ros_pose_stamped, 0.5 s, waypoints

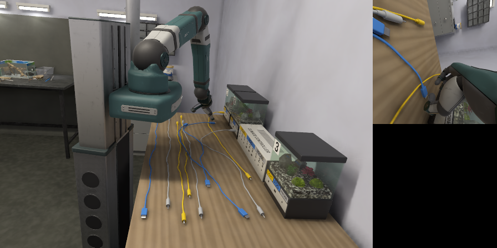R 279 559 32, 54 16 -83, -29 96 0, 15, tips 18 25 107, 17 68 108, 7 44 74. Base. Camera 278 -789 491, -10 93 -35, 99 14 8
pose: {position: {x: 0.2792, y: 0.5589, z: 0.0318}, orientation: {x: -0.140, y: 0.945, z: 0.042, w: 0.292}}
gripper: {position: 0.0155}
thumb: {thumb_x: 0.0176, thumb_y: 0.0254, thumb_z: 0.1068}
index: {index_x: 0.0173, index_y: 0.0681, index_z: 0.1079}
middle: {middle_x: 0.0066, middle_y: 0.0437, middle_z: 0.0738}
base: {forward: 0.0000, left: 0.0000, turn_left: 0.000}

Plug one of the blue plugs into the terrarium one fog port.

pose: {position: {x: 0.2849, y: 0.5613, z: -0.0018}, orientation: {x: -0.136, y: 0.946, z: 0.041, w: 0.292}}
gripper: {position: 0.0157}
thumb: {thumb_x: 0.0176, thumb_y: 0.0253, thumb_z: 0.1068}
index: {index_x: 0.0173, index_y: 0.0686, index_z: 0.1078}
middle: {middle_x: 0.0066, middle_y: 0.0438, middle_z: 0.0738}
